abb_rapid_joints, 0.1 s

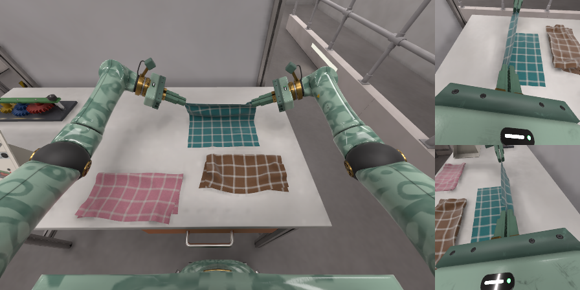R joints 64 20 -25 49 126 -102 -58, 643 -140 963, 9 89 -44, 98 0 19, 2. L joints 65 19 -26 54 120 -101 -54, 645 131 968, 11 -85 -52, -98 0 -21, 2. Torso joints 302. Base. Head 0 52. Camera 155 0 1331, 62 0 -79, 0 -100 0
T_ROB_R: MoveAbsJ [64.5,19.6,-25.5,48.8,126.2,-102.0,-58.2], vmax, fine, tool0;
T_ROB_R: g_MoveTo 1.9;
T_ROB_L: MoveAbsJ [64.7,19.4,-26.4,53.7,120.2,-100.7,-53.7], vmax, fine, tool0;
T_ROB_L: g_MoveTo 2.5;
Set_torso [302.2];
Set_base [0.0,0.0,0.0];
Set_head [0.0,51.9];

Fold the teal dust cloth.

T_ROB_R: MoveAbsJ [60.0,21.3,-25.3,55.4,124.0,-99.6,-58.5], vmax, fine, tool0;
T_ROB_R: g_MoveTo 0.0;
T_ROB_L: MoveAbsJ [60.4,20.8,-25.9,59.2,118.6,-98.4,-54.6], vmax, fine, tool0;
T_ROB_L: g_MoveTo 4.7;
Set_base [0.0,-0.1,0.0];
